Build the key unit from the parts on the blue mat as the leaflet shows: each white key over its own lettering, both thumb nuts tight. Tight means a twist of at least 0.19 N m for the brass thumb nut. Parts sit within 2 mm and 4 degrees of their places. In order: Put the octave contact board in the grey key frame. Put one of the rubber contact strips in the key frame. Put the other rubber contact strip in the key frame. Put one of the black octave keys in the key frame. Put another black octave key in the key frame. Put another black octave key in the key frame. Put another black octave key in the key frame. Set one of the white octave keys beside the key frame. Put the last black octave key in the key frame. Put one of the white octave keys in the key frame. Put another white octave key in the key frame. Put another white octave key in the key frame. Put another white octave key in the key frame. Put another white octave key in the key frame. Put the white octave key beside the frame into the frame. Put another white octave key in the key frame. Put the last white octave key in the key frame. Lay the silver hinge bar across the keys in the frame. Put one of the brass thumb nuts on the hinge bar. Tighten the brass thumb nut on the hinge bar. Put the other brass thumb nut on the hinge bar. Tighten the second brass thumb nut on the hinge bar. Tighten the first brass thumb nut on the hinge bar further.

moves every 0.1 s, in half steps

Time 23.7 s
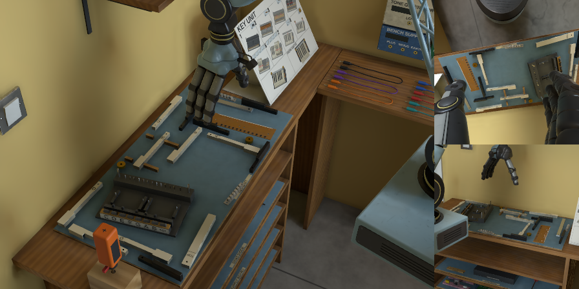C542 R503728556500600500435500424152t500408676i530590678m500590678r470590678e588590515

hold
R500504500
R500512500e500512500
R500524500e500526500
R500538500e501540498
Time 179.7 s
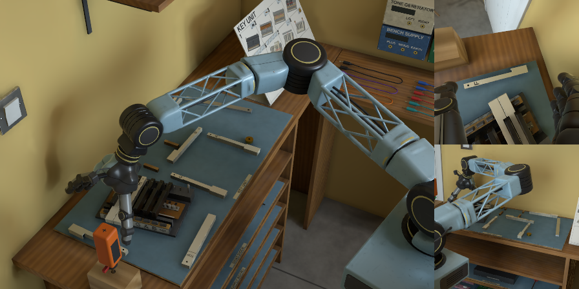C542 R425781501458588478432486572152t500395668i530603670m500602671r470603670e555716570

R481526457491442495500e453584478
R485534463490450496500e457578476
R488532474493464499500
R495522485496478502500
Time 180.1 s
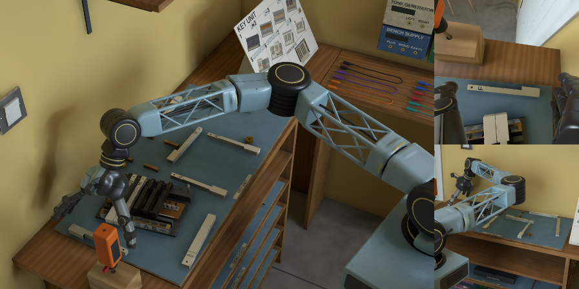C542 R422787492473587459410492542152t500395668i530603670m500602671r470603670e546730565

hold
hold
hold
R500500500e503488500
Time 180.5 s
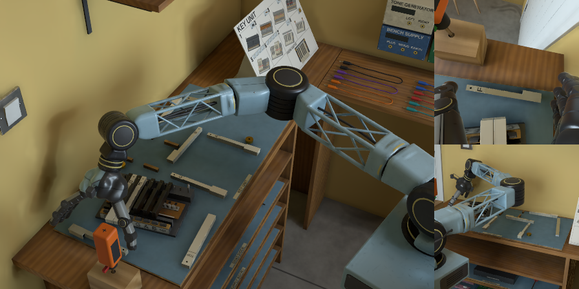C542 R421789491475587457407491536152t500395668i530603670m500602671r470603670e546732565

Re501460496
Re504436493
Re501426487
R501500498e500430484
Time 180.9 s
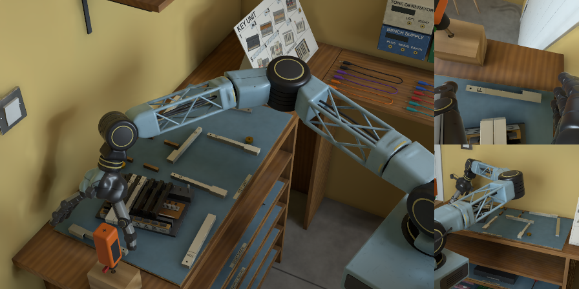C542 R421789491475587457407491537152t500395668i530603670m500602671r470603670e546722564

Re500432482
Re498432477
Re498434475
R500500500498500499500e498438472
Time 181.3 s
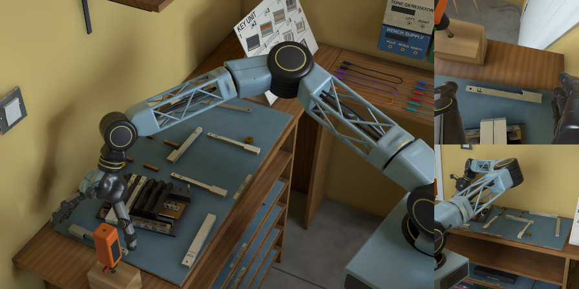C542 R421789491475587457407491537152t500395668i530603670m500602671r470603670e546708559

Re496440468
Re496444468
Re498444466
Re496448465
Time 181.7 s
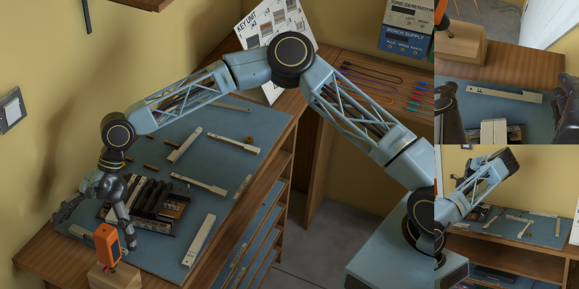C542 R421789491475586456407492537152t500395668i530603670m500602671r470603670e545697553

R502500501e496450462
Re496454462
Re494456461
Re493458459
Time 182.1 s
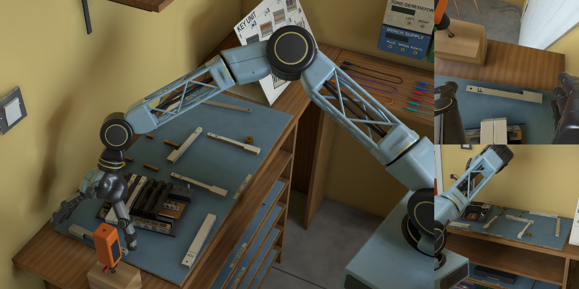C542 R421789491475586456407492537152t500395668i530603670m500602671r470603670e544688546

Re491460458
Re493462457
R500500500e493466457
Re493470457
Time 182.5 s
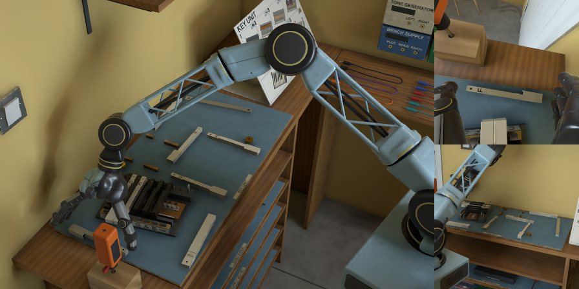C542 R421789491475586456407492537152t500395668i530603670m500602671r470603670e543680537

Re493470457
Re492472454
Re491474452
Re491476452
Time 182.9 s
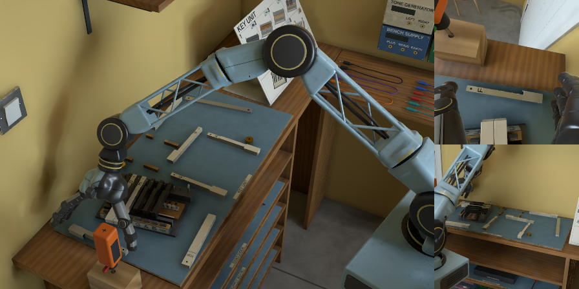C542 R421789491475586456407492537152t500395668i530603670m500602671r470603670e541675528

Re491476452
Re491480452
R501500498e491482452
Re489484451
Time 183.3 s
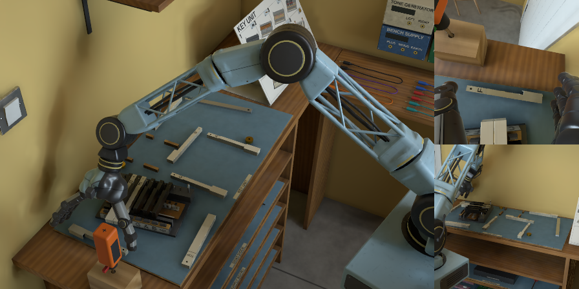C542 R421789491475586456407492537152t500395668i530603670m500602671r470603670e539671519

Re488484450
Re491488458
hold
hold
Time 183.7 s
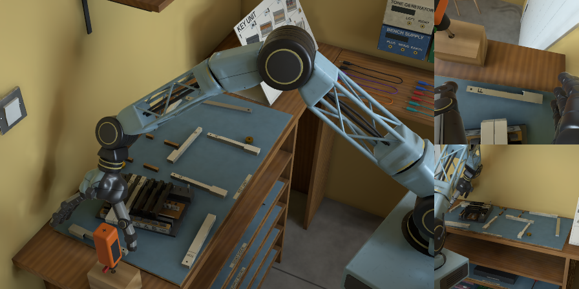C542 R421788491475586456407492537152t500395668i530603670m500602671r470603670e538669512

hold
R500506503
R499514502501500498500
R497526503
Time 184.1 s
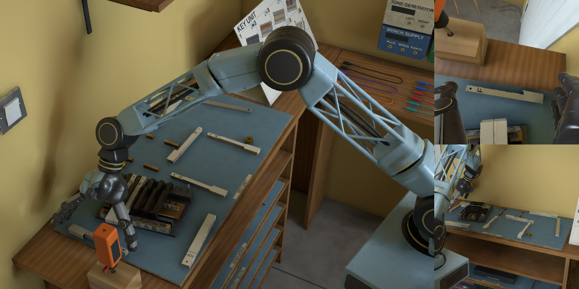C542 R421790491475587457407492537152t500395668i530603670m500602671r470603670e537669512

R499530502
R500528503502500501500
R500520503
R500510500
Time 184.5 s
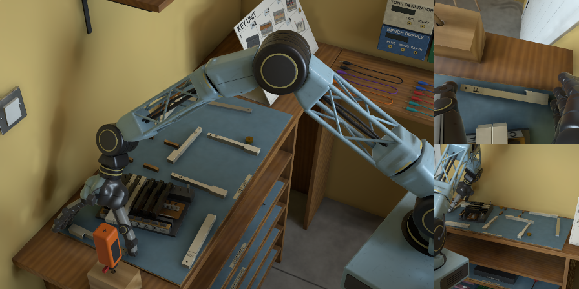C542 R421795491475587457407491537152t500395668i530603670m500602671r470603670e535672512

hold
hold
hold
Rt500504503i500496502m500497502r500497502
Rt500506504i500495503m500496503r500495503
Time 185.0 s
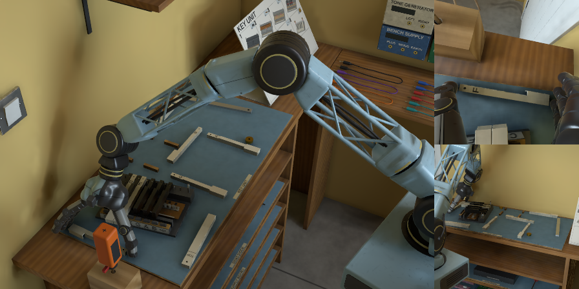C542 R421796491475587457407491537152t500395669i530602671m500602671r470603670e535672512

Rt500507504m500496503
Ri500497503m500495503r500496503
Rt500502501i500497502r500501499
Rt500503502i500501499m500499500r500500499
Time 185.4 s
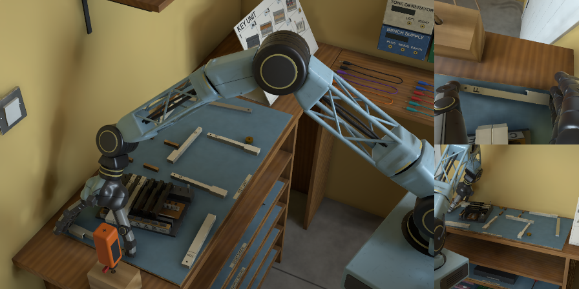C542 R421795491475587457407492537152t500399671i530598674m500597675r470600673e535672512

Rt500505502i500501499r500499500
hold
Rt500505502i500499500m500499500r500498502
Rt500504502i500499500r500497502
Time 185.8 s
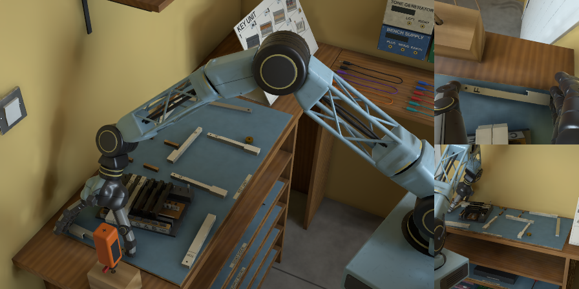C542 R421795491476587457407492537152t500400671i530598673m500596674r470601672e535672512

hold
hold
R500490500
R500478500502498501500
R505454504504490501500t500503502
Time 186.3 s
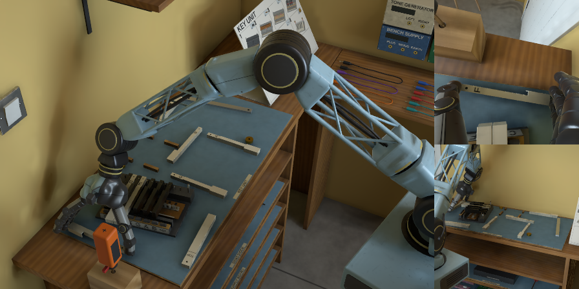C542 R421793491476587457407492536152t500401672i530597673m500595674r470600672e536671512

R509436511508480499500
R517426523513464501500t500502501
R526432531517448499500
R533450542520430499500
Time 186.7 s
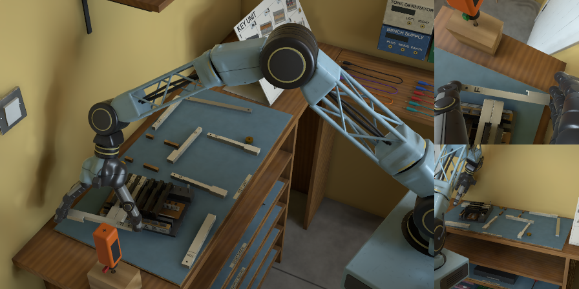C542 R425779496487591461401489508152t500401672i530597673m500595674r470600672e539667511

R539468547520418496500
R542488552517412493500
R542496552511412491500
R543502551505412488500
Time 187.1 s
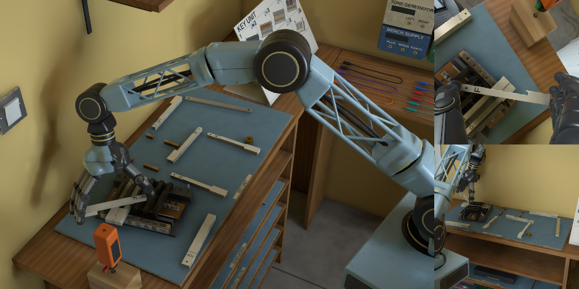C542 R434776506511595469414494450152t500401672i530598673m500595674r470600672e536672513

R542502552501410487500r500496502
R540504551495410485500
R540504548490414481500
R537510543487426481500
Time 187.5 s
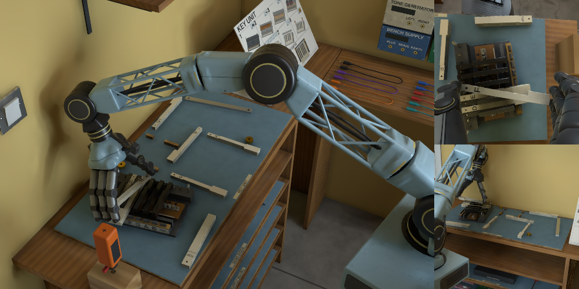C542 R442777515533592478451496413152t500401672i530598673m500595674r470600672e530682516

R532516536486440483500
R523516525488458487500
R512516516492472491500
R506510508
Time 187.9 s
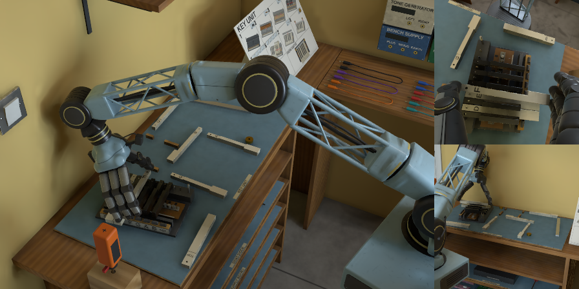C542 R447780521547587484483491402152t500401672i530598673m500595674r470600672e526690518

hold
R502500501501500498500
hold
hold
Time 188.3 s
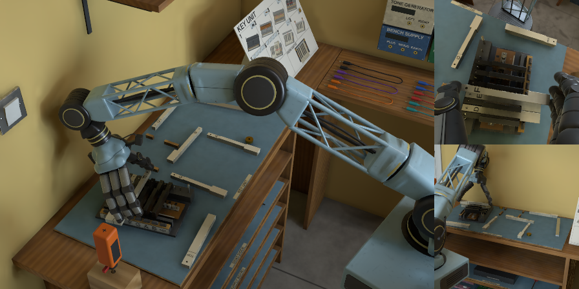C542 R447780521548586484483492402152t500401672i530598673m500595674r470600672e526691517

R500500500500498497500
R497500500500498494500
R497506500
R499510502
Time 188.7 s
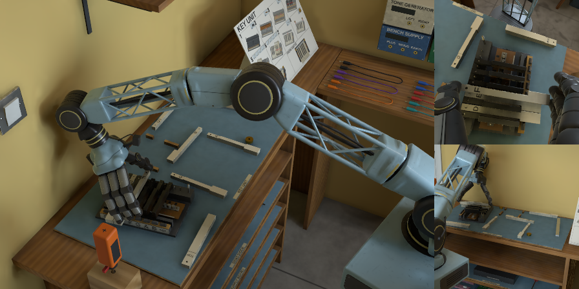C542 R447781521550585485483492402152t500401672i530598673m500595674r470600672e524694517

R503514500
R501522498
R500528500
R502526501
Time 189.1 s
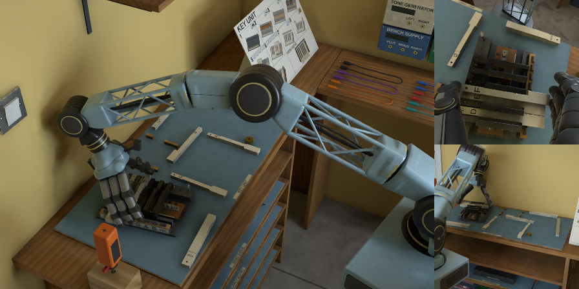C542 R447785521550585485483492402152t500401672i530598673m500595674r470600672e523696517

R500520500
R500512500
R500506500
hold
